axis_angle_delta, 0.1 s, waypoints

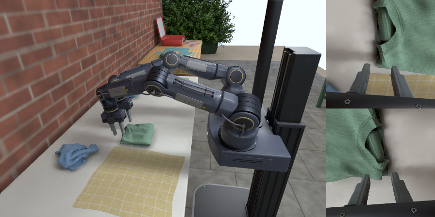R 626 -38 865, -17 0 -99, 99 1 -17, 36. L 622 85 862, -17 0 -99, -99 0 17, 36. Base. Camera 225 930 1457, 17 -87 -46, -98 -18 -3

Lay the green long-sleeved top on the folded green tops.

right position: -1.2 -0.1 0.2; rotation: -0.01 1.00 0.00 1.1
left position: -1.0 0.0 0.3; rotation: -0.01 1.00 0.00 1.6
base: 0.0 0.0 0.0
